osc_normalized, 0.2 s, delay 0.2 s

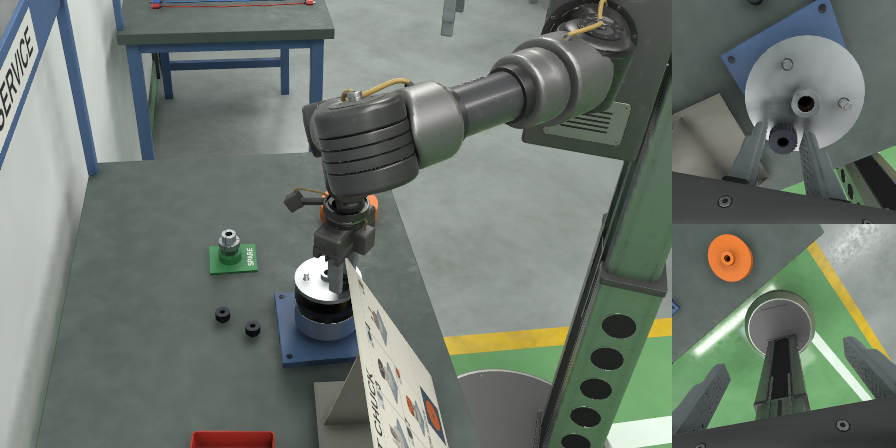R 300 -100 410, 0 0 -100, 0 -100 0, 110. L 362 370 142, 0 0 -100, -25 -97 0, 33. Base. Camera 130 1256 957, 21 -76 -61, -96 -29 3

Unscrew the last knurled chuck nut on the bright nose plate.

[0.000, 0.000, 0.000, 0.000, 0.000, 0.000, -1.00, 0.003, -0.001, 0.000, 0.000, -0.001, -0.682, 0.41, 0.000, 0.000, 0.000]
